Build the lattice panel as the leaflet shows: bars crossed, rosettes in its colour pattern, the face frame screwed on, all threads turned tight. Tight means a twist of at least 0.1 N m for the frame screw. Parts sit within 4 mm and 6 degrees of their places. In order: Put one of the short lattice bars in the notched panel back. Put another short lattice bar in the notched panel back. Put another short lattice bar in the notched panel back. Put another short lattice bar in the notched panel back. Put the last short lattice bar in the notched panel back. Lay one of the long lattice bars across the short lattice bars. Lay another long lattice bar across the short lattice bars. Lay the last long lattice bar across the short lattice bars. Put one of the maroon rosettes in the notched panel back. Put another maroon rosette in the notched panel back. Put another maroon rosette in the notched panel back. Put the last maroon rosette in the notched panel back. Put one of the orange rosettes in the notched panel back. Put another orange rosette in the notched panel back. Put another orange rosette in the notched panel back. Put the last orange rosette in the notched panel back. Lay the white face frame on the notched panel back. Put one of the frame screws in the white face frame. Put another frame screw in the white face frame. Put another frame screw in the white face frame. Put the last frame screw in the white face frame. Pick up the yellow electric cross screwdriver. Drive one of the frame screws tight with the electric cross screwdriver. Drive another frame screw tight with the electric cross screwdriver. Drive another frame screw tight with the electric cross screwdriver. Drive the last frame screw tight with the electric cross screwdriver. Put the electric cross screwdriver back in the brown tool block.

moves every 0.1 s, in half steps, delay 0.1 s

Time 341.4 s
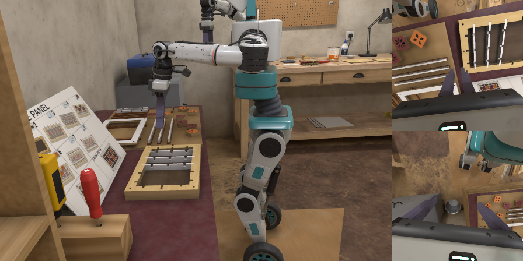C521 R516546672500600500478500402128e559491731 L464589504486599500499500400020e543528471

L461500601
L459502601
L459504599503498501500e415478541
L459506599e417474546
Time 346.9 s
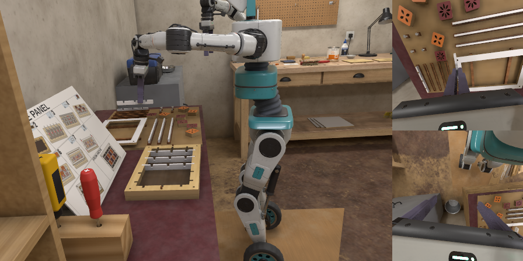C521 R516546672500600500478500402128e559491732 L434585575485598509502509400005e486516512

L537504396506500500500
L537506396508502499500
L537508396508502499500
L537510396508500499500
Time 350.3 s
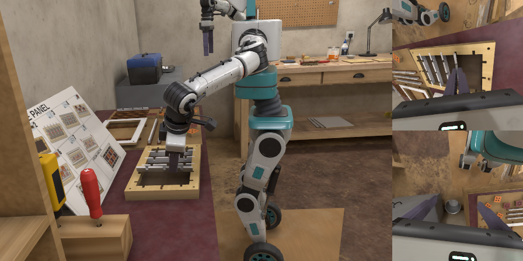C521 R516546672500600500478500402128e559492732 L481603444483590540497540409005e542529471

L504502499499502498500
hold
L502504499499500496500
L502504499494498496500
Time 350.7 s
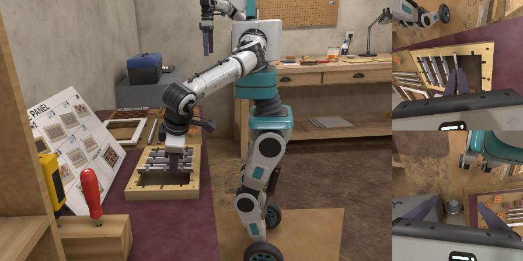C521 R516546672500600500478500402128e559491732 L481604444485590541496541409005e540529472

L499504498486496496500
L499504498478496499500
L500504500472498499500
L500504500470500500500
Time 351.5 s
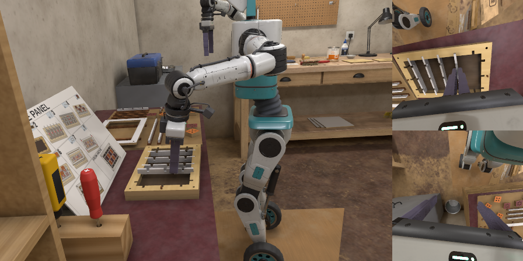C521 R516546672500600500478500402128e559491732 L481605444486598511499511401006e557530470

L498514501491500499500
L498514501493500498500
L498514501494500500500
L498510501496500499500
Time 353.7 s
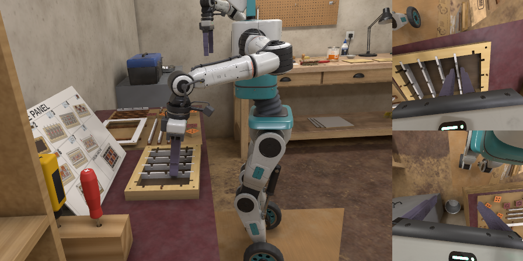C521 R516546671500600500478500402128e559491732 L481605444486599500498499400019e560530470

L498476452
L497484448
L498494458
L498500475
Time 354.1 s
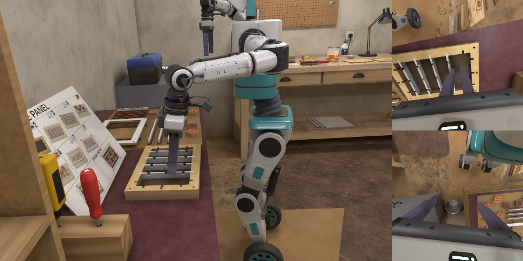C521 R516546671500600500478500402128e559492732 L481601436486599501498501400019e557529470

hold
hold
L502500499
L501498502498500501504
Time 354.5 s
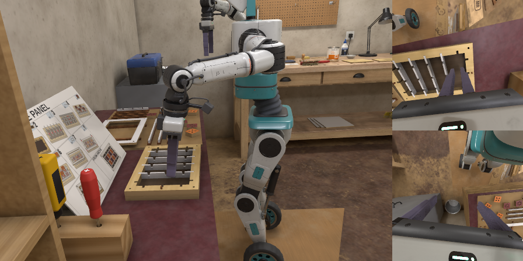C521 R516546672500600500478500402128e559492732 L481601433486599501498500400019e555529470

L495496515
L489492534500500500500
L482490564
L474488588
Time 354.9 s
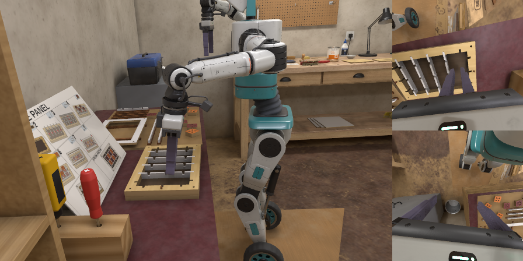C521 R516546671500600500478500402128e559491732 L479600438486599500498500400022e557529470

L468488602501500502500e504504501
L467490605e494508500
L467492605
L466492607503500501500
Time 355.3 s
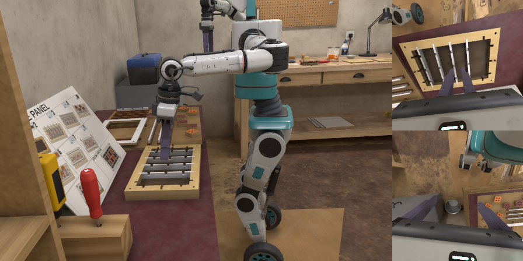C521 R516546672500600500478500402128e559492732 L473598457485599499499499400023e557529470

L468492607
L468492607501498502500
L467494605
L467494605503500501500
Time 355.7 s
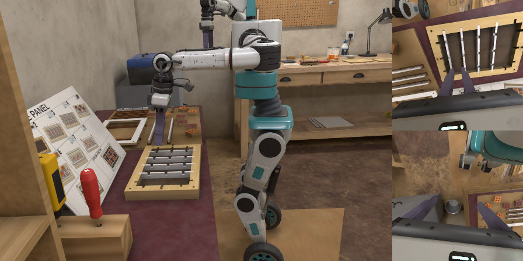C521 R516546672500600500478500402128e559492732 L465596480484599499499499400023e551528470

L465494606503500501500
L466494607
L468494607501498502500
L467494605501498504500
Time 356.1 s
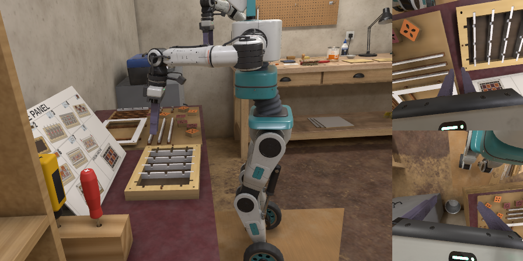C521 R516546671500600500478500402128e559492731 L458595504483599500500500400023e537526472

L467494605
Re500500500 L467496605e419488535
L468496607501500502500e416484544
L465492606501498504500
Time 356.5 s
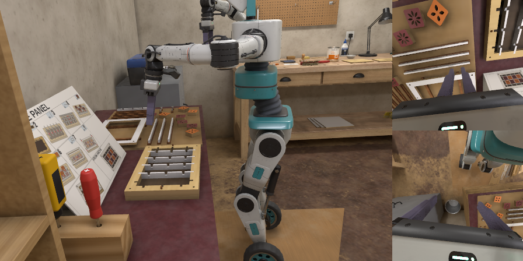C521 R516546671500600500478500402128e559491731 L451594526482598500501500400023e520525478

L467488605
L466484603501500502500
L465484606501500504500
L467484605e433488575
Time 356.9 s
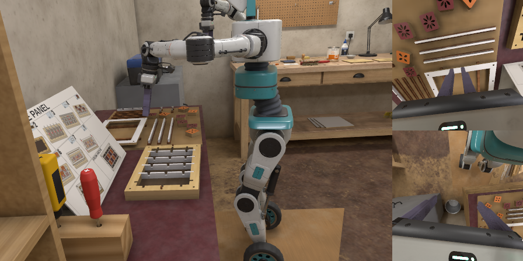C521 R516546671500600500478500402128e559491731 L442591552480598499502500400023e498522494

L466484603501500502500e438482581
L464486604501500502500
L465488606501500504500
L467490605
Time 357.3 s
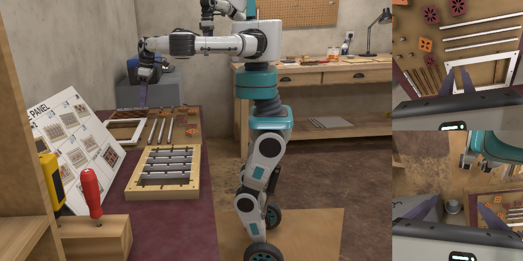C521 R516546672500600500478500402128e559492731 L435588572479598499502500400023e488519508

L467490605499498503500
L465494606499498503500
L465500606501500504500e478498605
L465506606e487502606
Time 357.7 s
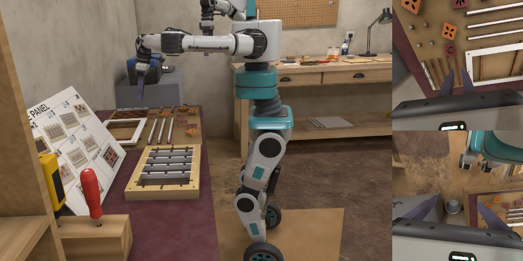C521 R516546672500600500478500402128e559491731 L428586595478598498503499400023e479519531

L466514603501500504500e494508615
L468528600
L470546589
L473558573
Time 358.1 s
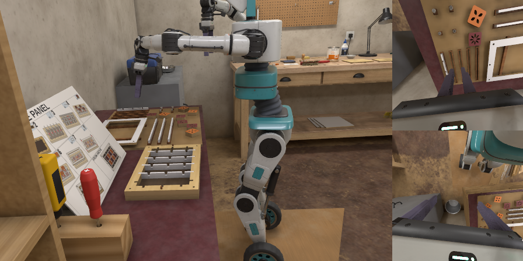C521 R516546672500600500478500402128e559492731 L420590620477597499503500400023e478523562

L480556545501500504500
L490544520
L496524506
hold
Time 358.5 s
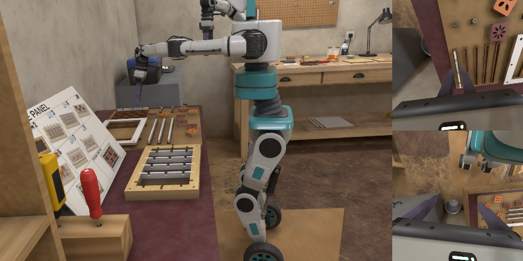C521 R516546672500600500478500402128e559492731 L417601629476597499504500400023e481529572

L497500499
hold
hold
hold
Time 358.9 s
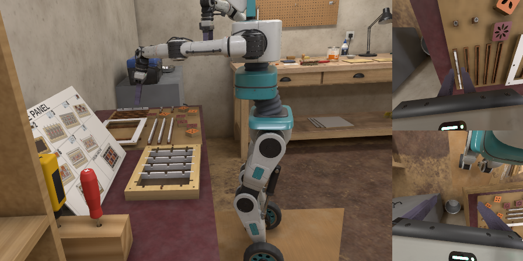C521 R516546672500600500478500402128e559492731 L416601629476597499504500400023e481529572

L500516500
L500530500
L500536500
L500532500
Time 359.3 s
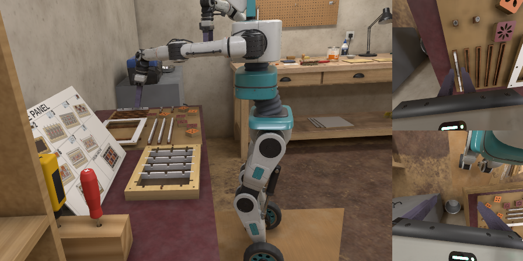C521 R516546672500600500478500402128e559492731 L416605629476597499504500400023e481531572

L500520500
hold
hold
L500500500500500500478
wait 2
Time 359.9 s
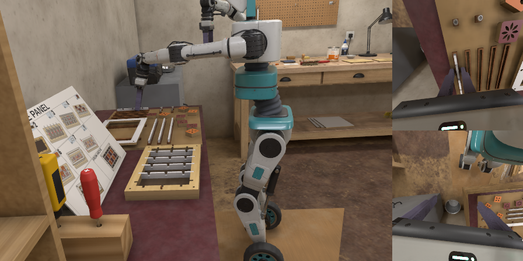C521 R516546672500600500478500402128e559492731 L416609629476597499503500400023e482534573

hold
L500498500
L500488500
L501474497
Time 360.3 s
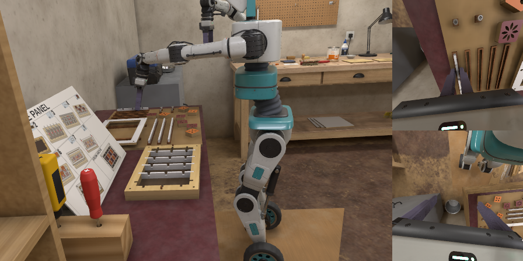C521 R516546672500600500478500402128e559492731 L416609629476597499503500400015e482534573

L505456485e487470475
L508442469e482456449
L517440441497500499500
L525444415
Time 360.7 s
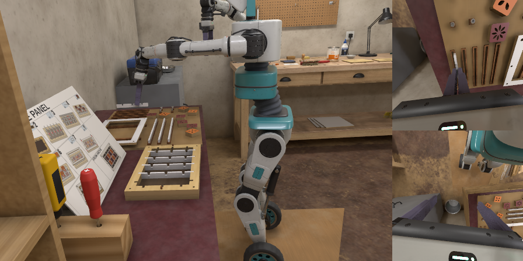C521 R516546672500600500478500402128e559492732 L417600626475597499503500400005e479527567

L529450403496500499500
L532458398495500498500
L531466396493500498500
L532472393493502498500e515474404
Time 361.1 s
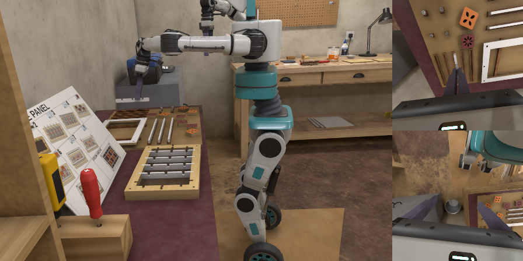C521 R516546671500600500478500402128e559492732 L423589606475597497503497400005e477520543

L534478393493502498500
L534484391493500498500
L534492391493500498500
L535496390491500499500
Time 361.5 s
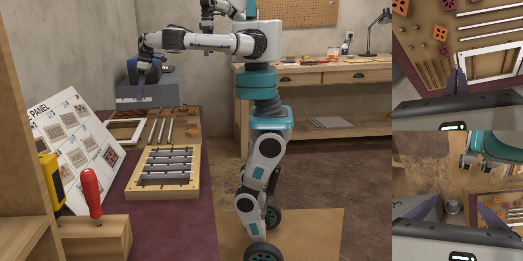C521 R516546671500600500478500402128e559492732 L432584580475596492502492400005e484516516

L535500390491500499500
L535504390491500499500e550502419
L535506390491500499500e557504421
L534508391492502501500e561506427
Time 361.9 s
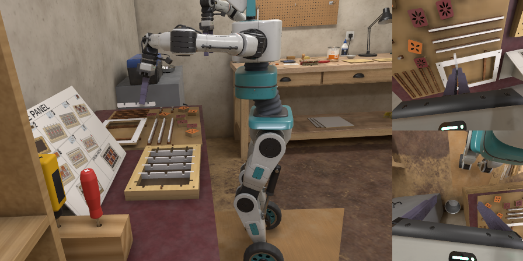C521 R516546672500600500478500402128e559491732 L439584559475596487502487401005e492517502

L536510392491502499500
L536508392491500499500
L536508392491500499500
L534506391490500501500
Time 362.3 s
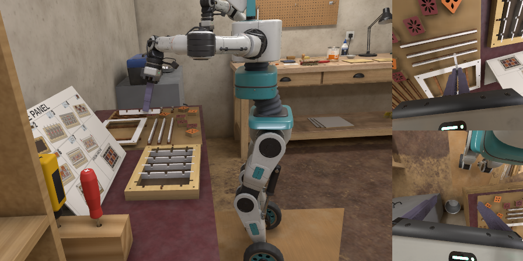C521 R516546672500600500478500402128e559492732 L447585536475595482501482402005e507520486

L534504391490500501500
L536500392492500501500
L536498392492500501500
L534494391489500500500
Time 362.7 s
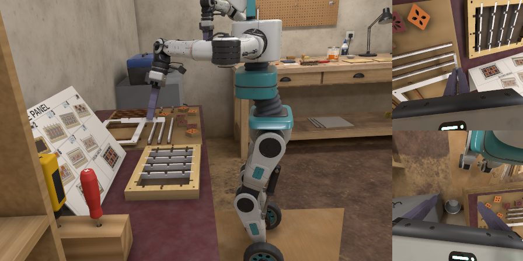C521 R516546672500600500478500402128e559492732 L455586512473594476501476403005e526524475

L534492393489502500500
L534492393492502501500
L534492391492500501500e582528492
L534492391492500501500e577528496
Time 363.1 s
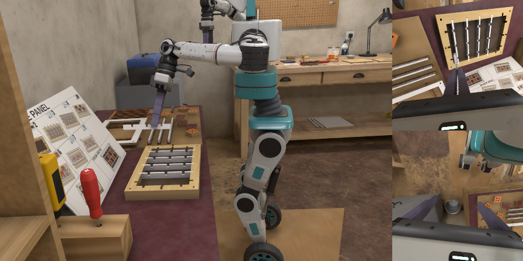C521 R516546672500600500478500402128e559492732 L463585488473592471499470405005e546529471

L532494393492500501500
L534498391492500501500
L534500391492500501500
L534508393494500500500e551514507
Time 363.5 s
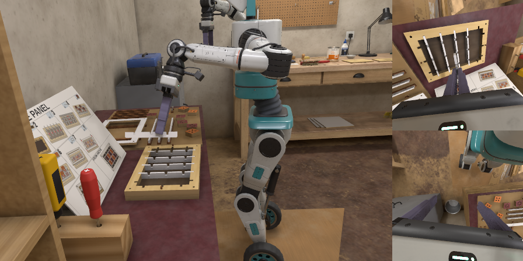C521 R516546672500600500478500402128e559491732 L470584465472590466499465406005e561533471

L533520395494500502500e543512508
L531534400494500502500e537512508
L526552412494500500500
L520566431
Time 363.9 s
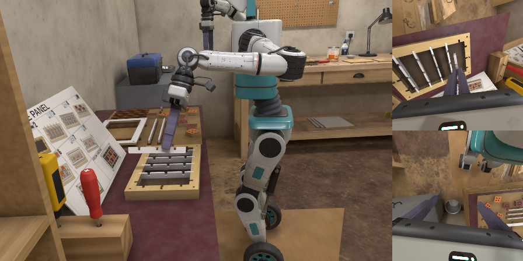C521 R516546672500600500478500402128e559492732 L478588442472589463499461408005e571536472

L513562459
L505546485498500501500
L502524499
L501508502
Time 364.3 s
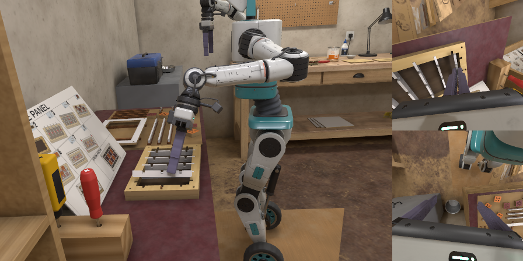C521 R516546671500600500478500402128e559491732 L481601432472588461499459409005e573536473

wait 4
L498500501
hold
L498500501
hold
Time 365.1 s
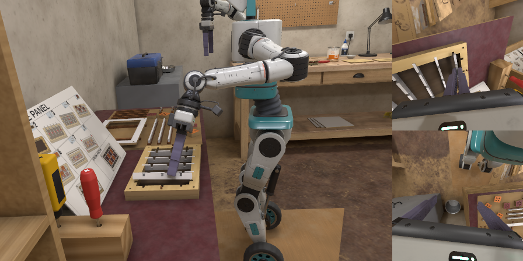C521 R516546672500600500478500402128e559491732 L481602432472588461499459409005e573536473

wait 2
L500504500
L502508499
L501510502500498500500
L501506504500496500500e498508501
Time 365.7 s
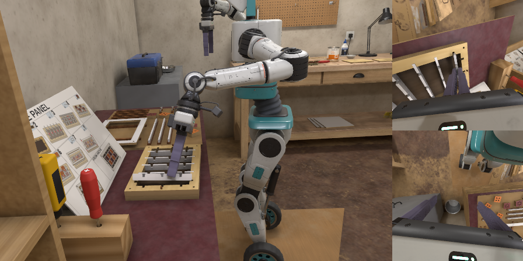C521 R516546672500600500478500402128e559491732 L481603432472588461500459409005e573536473

L501502504
L504502501
L504504501501500497500
L503504501501500496500
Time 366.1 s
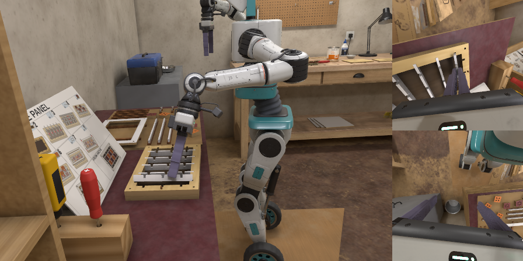C521 R516546671500600500478500402128e559491732 L481603432473588460501459409005e573537473

L501502502507502495500
L499502503516504497500
L500502500523502498500
L500504500527500499500
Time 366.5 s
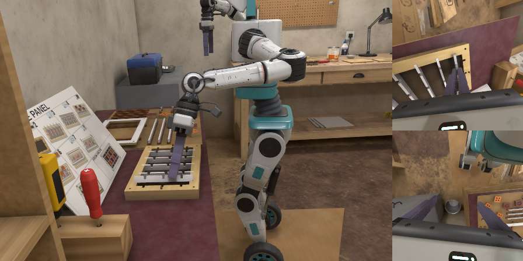C521 R516546671500600500478500402128e559491732 L481604432475591468498466406005e571536473

L500506500529500498500
L497506499527500499500
L497506499525498498500
L497508499521498499500
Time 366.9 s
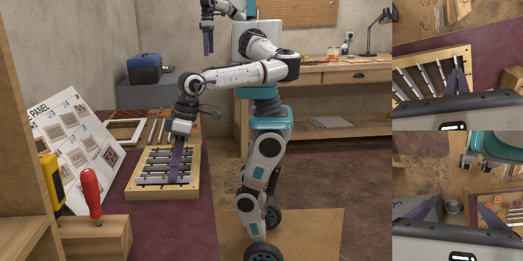C521 R516546671500600500478500402128e559491732 L481605432475596488498487401005e567536472

L500510500515500499500
L500510500509500501500
L500512500506500500500
L499510498506500500500
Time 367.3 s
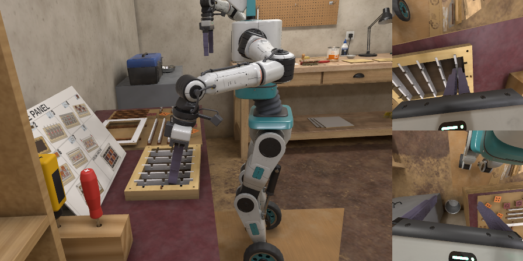C521 R516546672500600500478500402128e559492732 L481607431476597498498497400005e562536471

hold
L500502500
hold
hold
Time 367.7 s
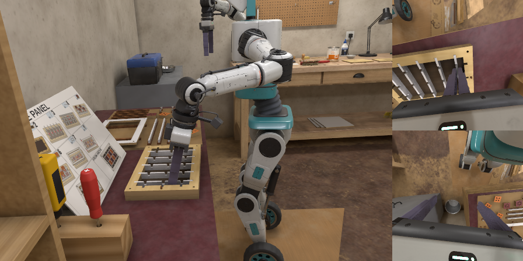C521 R516546672500600500478500402128e559491732 L481608431476597500498499400005e561536471

L500502500502500499515
hold
hold
hold
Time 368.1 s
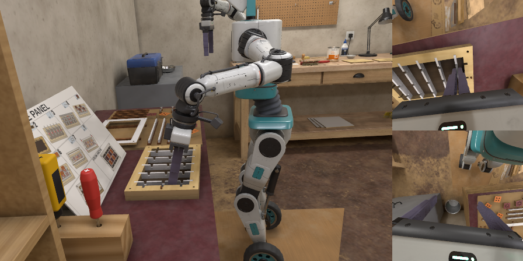C521 R516546672500600500478500402128e559491732 L481608431476597501498500400012e561536471

hold
hold
L499492498
L500478500
L498470511
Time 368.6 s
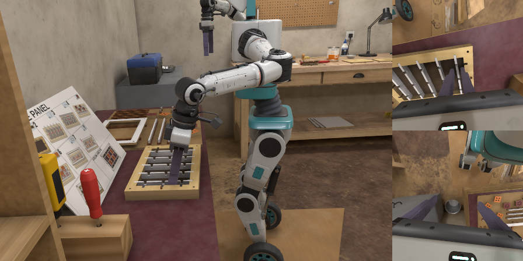C521 R516546672500600500478500402128e559491732 L481607431476597500498500400020e561536471

L494472530500502500500e509506501
L486472556499510498500
L478470582499520498500
L474470600501528496500
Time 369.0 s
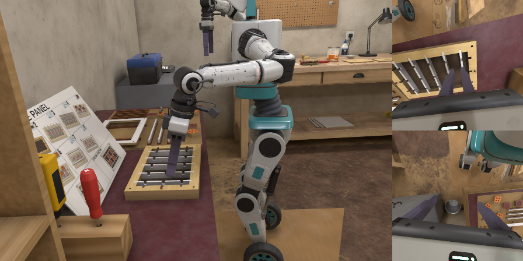C521 R516546671500600500478500402128e559492732 L479601438476597501495500400020e562536471

L473472605500534494500
L474472600500538494500
L478476595500538494500e474498499
L479476590500538494500
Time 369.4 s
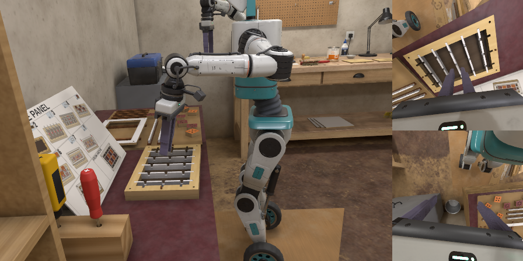C521 R516546672500600500478500402128e559491732 L474595459481598505471499404020e560534471

L479478586498538494500
L481480583498538494500
L479480579499538496500
L480480577499538496500
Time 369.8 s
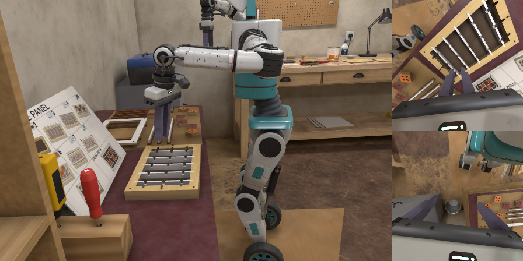C521 R516546672500600500478500402128e559491732 L468589481487599508442499418020e550531470

L481480579496538495500
L480480577496538495500
L480480577497538497500
L479482579497538499500
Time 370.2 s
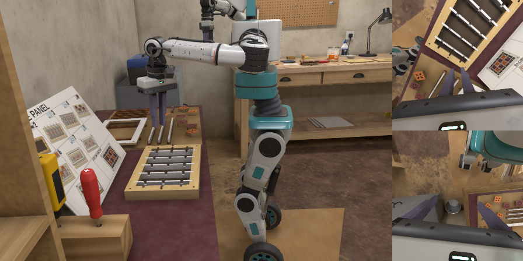C521 R516546672500600500478500402128e559491732 L464585495493599508424499436020e541528471

L478488582495538498500
L477496585495538498500
L476504587495538498500
L472516590495538498500e424476537
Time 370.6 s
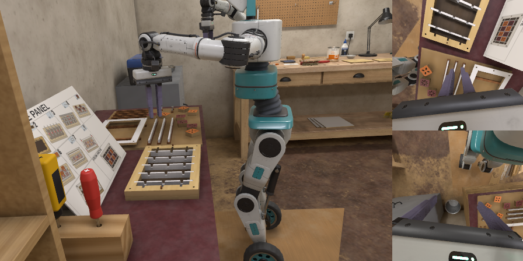C521 R516546672500600500478500402128e559491732 L459583515497600505407499463020e524523476

L469530592495536498500
L470546585495534498500
L476570570496530499500
L483572548498520501500
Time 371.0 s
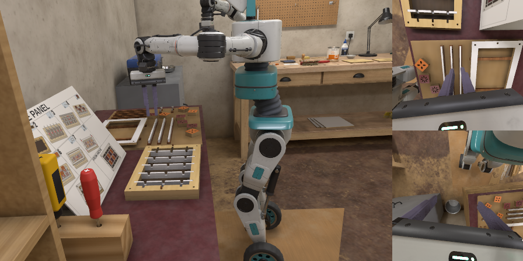C521 R516546672500600500478500402128e559492731 L453589532500600501401500487020e511520484

L491558522500510500500
L498536505
L500514500501500502500
L500502500
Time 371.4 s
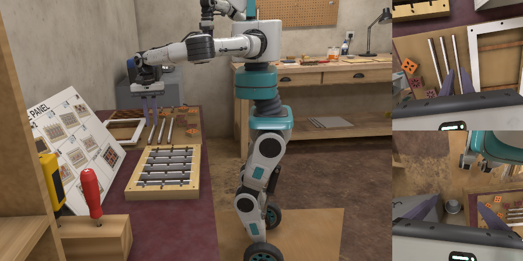C521 R516546672500600500478500402128e559492731 L451601539501600500400501497020e504522489

hold
hold
L497514499
L497530499
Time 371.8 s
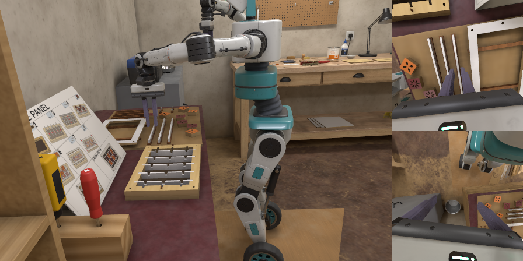C521 R516546672500600500478500402128e559492732 L451602539500600500400500497020e505522488

L497536499
L497532499
L500518500
hold
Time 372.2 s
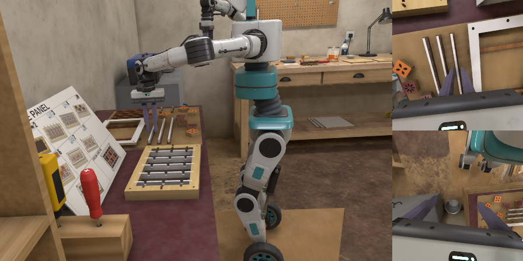C521 R516546672500600500478500402128e559492732 L450609539500600500400500497020e504525489

hold
L500500500500500500480
hold
hold
hold
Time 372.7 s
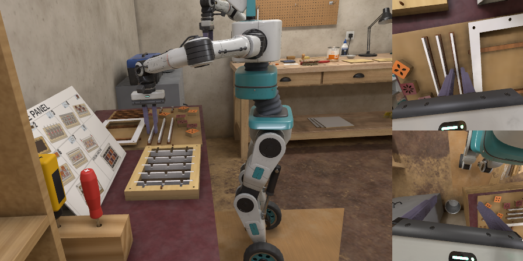C521 R516546672500600500478500402128e559492732 L450609539500600500400500497020e504525489

hold
hold
L500498500
L500488500
L500476500
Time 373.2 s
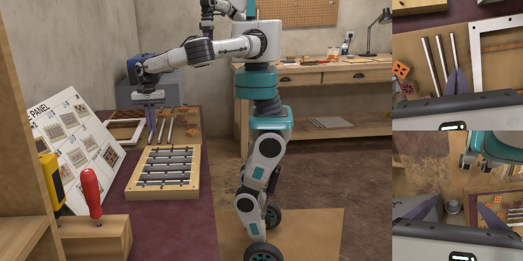C521 R516546672500600500478500402128e559492732 L450609539500600500400500497006e504524489

L501470491
L505466477
L506462451499500504500e540490469
L510458426501500508500e559492458
